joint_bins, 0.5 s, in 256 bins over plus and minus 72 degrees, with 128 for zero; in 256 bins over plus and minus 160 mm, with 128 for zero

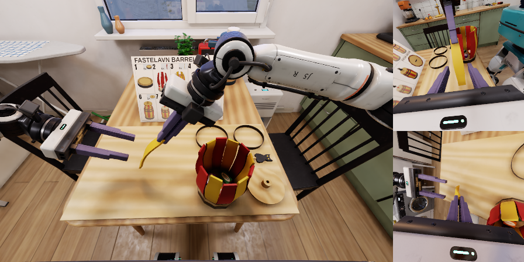R joints 88 24 -81 106 -83 64 79, 399 89 226, -2 58 -82, 2 -82 -58, 5. L joints 55 78 -69 104 -33 62 -91, 398 201 186, 1 -90 -43, -100 0 -2, 58. Torso joints 322. Base. Head 0 49. Camera 148 0 538, 66 0 -75, 0 -100 0

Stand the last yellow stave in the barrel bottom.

146 116 123 129 135 155 144 0 144 125 131 140 94 141 153 0 128 128 128 128 128 128
